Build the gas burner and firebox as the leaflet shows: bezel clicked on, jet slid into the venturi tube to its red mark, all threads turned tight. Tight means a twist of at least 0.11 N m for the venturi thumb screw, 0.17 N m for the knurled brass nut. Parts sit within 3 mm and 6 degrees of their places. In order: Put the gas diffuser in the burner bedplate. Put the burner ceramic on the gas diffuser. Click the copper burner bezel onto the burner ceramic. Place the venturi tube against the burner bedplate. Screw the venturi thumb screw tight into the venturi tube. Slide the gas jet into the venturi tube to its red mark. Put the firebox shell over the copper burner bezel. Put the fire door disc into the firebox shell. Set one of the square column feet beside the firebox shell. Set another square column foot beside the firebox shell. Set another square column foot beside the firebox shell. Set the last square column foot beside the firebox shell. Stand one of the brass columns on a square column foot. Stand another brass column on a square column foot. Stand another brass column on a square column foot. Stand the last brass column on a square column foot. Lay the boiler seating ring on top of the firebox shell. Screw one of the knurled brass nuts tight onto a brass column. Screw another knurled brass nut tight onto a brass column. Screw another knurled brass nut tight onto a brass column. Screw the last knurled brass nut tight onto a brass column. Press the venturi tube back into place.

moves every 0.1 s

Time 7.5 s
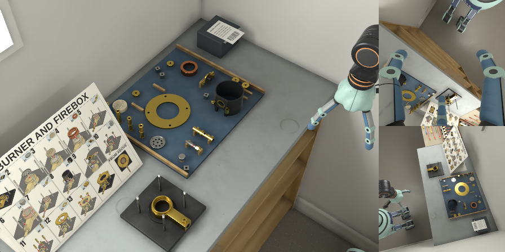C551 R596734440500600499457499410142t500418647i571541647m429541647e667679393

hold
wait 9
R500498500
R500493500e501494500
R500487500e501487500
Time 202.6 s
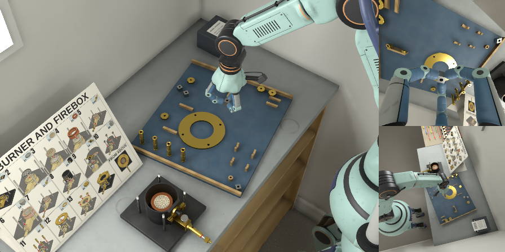C551 R526765482500600500440500420013t500485632i513507632m487507632e589650456

R474495445499509500500
R474499444499508500500
R475501445499508500500
R474501445499509500500
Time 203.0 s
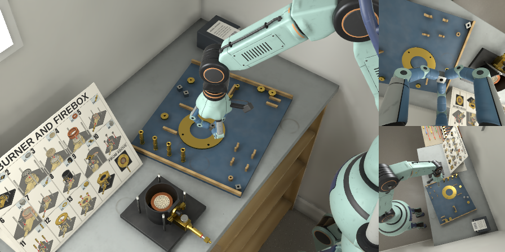C551 R514764458501600501430501429013t500485632i513507632m487507632e584651447

R475502446499508500500
R475503445499507501500
R475504446499507501500
R477506450499506500500
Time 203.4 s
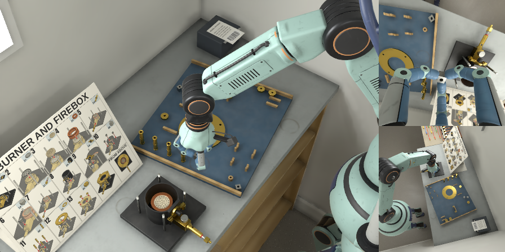C551 R504765434501600500422501437013t500485632i513507632m487507632e576655438

R480508456499504500500
R483510465499502501500
R487512473
R493512483
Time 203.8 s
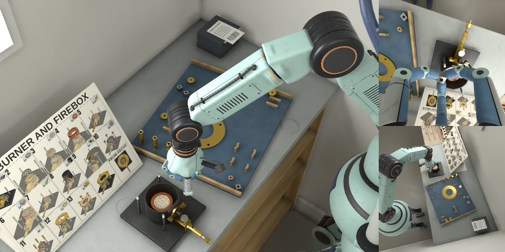C551 R497770420501600500420501440013t500486632i513507632m487507632e569660431

R497510492i493495496m509496494
R499506498
R499502500499500500500
R500500500
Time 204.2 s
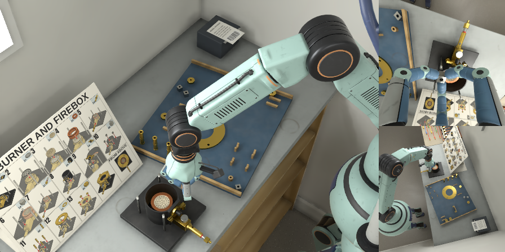C551 R496772419501600499420500440013t500485632i514507632m488507632e567662430

hold
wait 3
R500501500
R500502501502500500500
R500503501
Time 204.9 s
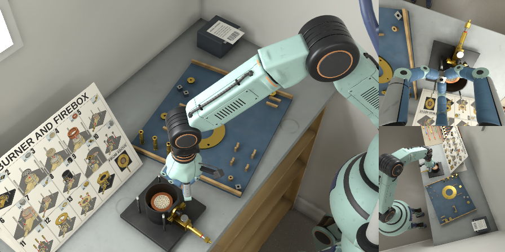C551 R497773419501600501420501440013t500485632i514507632m488507632e567662430

R499504500501500500500
R500505500
R500505500
R500505500
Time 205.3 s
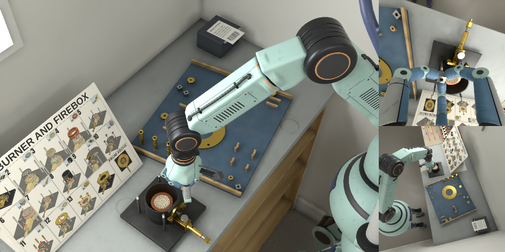C551 R496775419501600501420502440013t500485632i514507632m488507632e566663430

R500506500
R500506500
R500505500
R500505500
